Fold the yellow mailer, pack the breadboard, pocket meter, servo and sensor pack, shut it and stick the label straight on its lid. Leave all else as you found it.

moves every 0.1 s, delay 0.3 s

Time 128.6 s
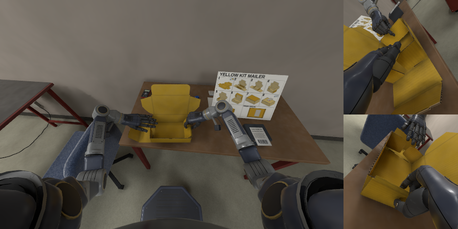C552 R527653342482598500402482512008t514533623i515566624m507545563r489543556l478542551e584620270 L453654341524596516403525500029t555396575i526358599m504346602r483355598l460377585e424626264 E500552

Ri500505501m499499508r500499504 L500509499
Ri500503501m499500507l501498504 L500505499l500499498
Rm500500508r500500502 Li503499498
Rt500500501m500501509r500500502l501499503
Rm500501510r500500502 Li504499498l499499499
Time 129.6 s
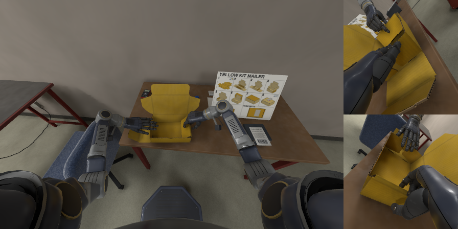C552 R528652343482598501402481512021t515523625i515577626m506541573r490540565l479539559e584620271 L453661341525595517403526500030t555396575i526357598m504346602r483355598l460377585e425628263 E500552

Ri500496500m499504508 Li502498495
Ri500496499m500504507 Li500498496
Ri500495499 Li498500501
Rm500504506 L500501499497500500500i497502504
L501503497493500500500i498502503
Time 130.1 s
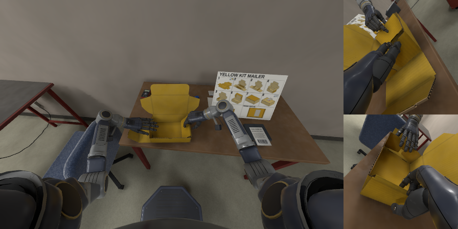C552 R528652343481598501402481512021t515523625i515576626m506543575r490540566l479539559e584620271 L453661341525595517403525500030t555396575i530356594m504346602r483355598l460376585e425628262 E500552

Ri500495500m499503506 L501504497491500500500
Ri500494500 L501504497491501500500l500501500
hold
Ri500494499m499502506 L499503499497500501500
Ll499502502
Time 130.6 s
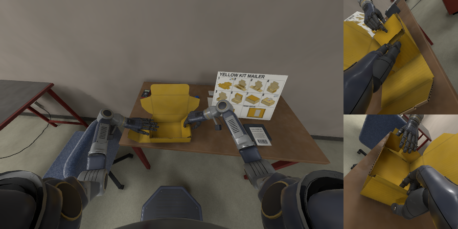C552 R528652343481598501403481512021t515523625i515575626m506544575r490540566l479539559e584620271 L454662340525597508403525498030t555396575i527357597m504346602r483355598l461375583e424627264 E500552

Rm499502505 Ll499502502
Ri501495499m500502505 Ll499503502
hold
R498506499499499497500t500506500i500498500m500501502 L503495500498499503500l499503502
R496505500499498496500i500499500m500500501 L508475500498499507500l499502501
